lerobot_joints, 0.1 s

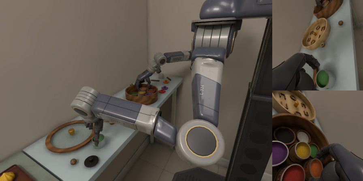R joints 49 58 -95 99 38 -57 19, 514 -120 42, 9 -12 -99, 82 57 0, 45, tips 15 15 125, 24 76 125, 6 75 126, -10 43 56, -22 42 51. L joints 90 51 -76 87 80 -76 -67, 436 402 52, 11 8 -99, -62 78 0, 66, tips 15 -6 125, 24 -87 125, 7 -87 125, -10 -40 66, -22 -39 59. Torso joints 622. Base. Camera 30 731 448, 50 -78 -39, -85 -52 -5
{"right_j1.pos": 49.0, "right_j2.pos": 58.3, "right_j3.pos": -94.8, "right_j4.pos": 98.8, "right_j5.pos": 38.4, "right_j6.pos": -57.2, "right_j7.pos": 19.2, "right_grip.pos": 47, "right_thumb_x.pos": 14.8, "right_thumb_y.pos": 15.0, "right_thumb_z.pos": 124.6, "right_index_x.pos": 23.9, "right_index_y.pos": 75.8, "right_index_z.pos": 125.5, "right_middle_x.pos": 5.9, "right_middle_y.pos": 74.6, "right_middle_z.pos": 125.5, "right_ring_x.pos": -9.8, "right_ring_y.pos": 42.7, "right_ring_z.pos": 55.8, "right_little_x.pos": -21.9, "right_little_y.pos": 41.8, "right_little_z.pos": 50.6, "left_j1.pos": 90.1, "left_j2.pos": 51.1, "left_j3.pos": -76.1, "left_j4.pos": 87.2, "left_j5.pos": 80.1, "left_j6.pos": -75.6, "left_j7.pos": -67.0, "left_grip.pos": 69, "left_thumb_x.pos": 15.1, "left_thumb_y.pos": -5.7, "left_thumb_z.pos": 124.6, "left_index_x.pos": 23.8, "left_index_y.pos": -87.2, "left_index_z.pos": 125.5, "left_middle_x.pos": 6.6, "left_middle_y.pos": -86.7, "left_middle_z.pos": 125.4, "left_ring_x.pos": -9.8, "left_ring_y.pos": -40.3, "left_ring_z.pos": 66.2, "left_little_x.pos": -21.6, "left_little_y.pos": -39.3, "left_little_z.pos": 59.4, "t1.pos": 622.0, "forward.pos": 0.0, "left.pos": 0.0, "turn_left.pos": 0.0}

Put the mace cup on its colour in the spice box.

{"right_j1.pos": 49.1, "right_j2.pos": 58.3, "right_j3.pos": -94.8, "right_j4.pos": 98.8, "right_j5.pos": 38.3, "right_j6.pos": -57.2, "right_j7.pos": 19.2, "right_grip.pos": 51, "right_thumb_x.pos": 14.9, "right_thumb_y.pos": 12.6, "right_thumb_z.pos": 124.6, "right_index_x.pos": 23.9, "right_index_y.pos": 78.4, "right_index_z.pos": 125.5, "right_middle_x.pos": 5.9, "right_middle_y.pos": 77.2, "right_middle_z.pos": 125.5, "right_ring_x.pos": -9.9, "right_ring_y.pos": 42.2, "right_ring_z.pos": 55.8, "right_little_x.pos": -21.3, "right_little_y.pos": 41.3, "right_little_z.pos": 51.4, "left_j1.pos": 90.3, "left_j2.pos": 49.6, "left_j3.pos": -77.0, "left_j4.pos": 86.0, "left_j5.pos": 79.0, "left_j6.pos": -74.5, "left_j7.pos": -68.5, "left_grip.pos": 61, "left_thumb_x.pos": 15.1, "left_thumb_y.pos": -9.6, "left_thumb_z.pos": 124.6, "left_index_x.pos": 23.8, "left_index_y.pos": -82.6, "left_index_z.pos": 125.5, "left_middle_x.pos": 6.6, "left_middle_y.pos": -81.8, "left_middle_z.pos": 125.4, "left_ring_x.pos": -9.8, "left_ring_y.pos": -40.2, "left_ring_z.pos": 66.0, "left_little_x.pos": -21.3, "left_little_y.pos": -39.3, "left_little_z.pos": 59.1, "t1.pos": 622.0, "forward.pos": 0.0, "left.pos": 0.0, "turn_left.pos": 0.0}
